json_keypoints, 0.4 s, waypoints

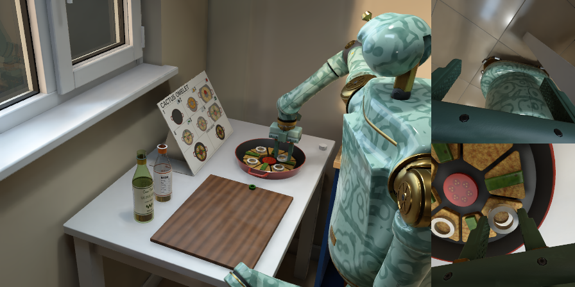R 211 -596 832, -1 0 -100, -93 36 1, 39. L 377 165 709, 0 0 -100, 0 -100 0, 110. Base. Camera 442 931 1662, 1 -89 -46, -100 -4 4
{"right": {"points": [211.3, -596.7, 952.1, 238.2, -607.0, 831.9, 183.0, -585.9, 832.3]}, "left": {"points": [376.9, 164.9, 829.5, 376.8, 99.9, 709.5, 376.8, 229.9, 709.5]}, "base": [0.0, 0.0, 0.000]}

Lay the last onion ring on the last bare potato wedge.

{"right": {"points": [184.7, -674.4, 939.3, 210.9, -684.9, 819.1, 157.0, -664.4, 819.4]}, "left": {"points": [377.1, 164.9, 829.3, 377.0, 100.0, 709.3, 377.0, 230.0, 709.4]}, "base": [0.1, 0.1, 0.000]}
